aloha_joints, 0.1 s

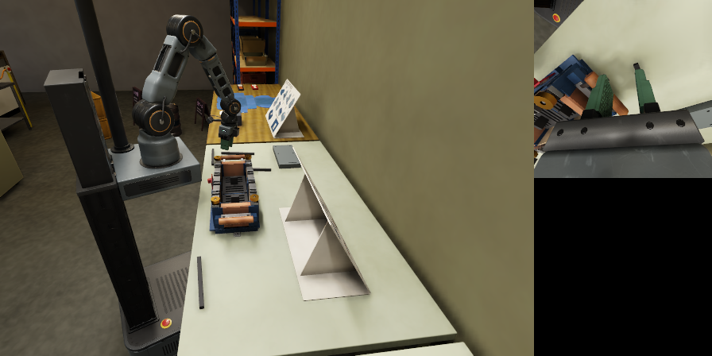R joints -13 25 130 9 32 -130, 364 89 137, -14 6 -99, 70 71 -6, 34. Torso joints 579. Base. Camera -77 -1053 682, 43 74 -51, 87 -49 2
[-0.233, 0.429, 2.274, 0.162, 0.563, -2.270, 0.36, 0.579, 0.000, 0.000, 0.000]

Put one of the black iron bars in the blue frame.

[-0.309, 0.447, 2.272, 0.169, 0.523, -2.043, 0.36, 0.579, 0.000, 0.000, 0.000]
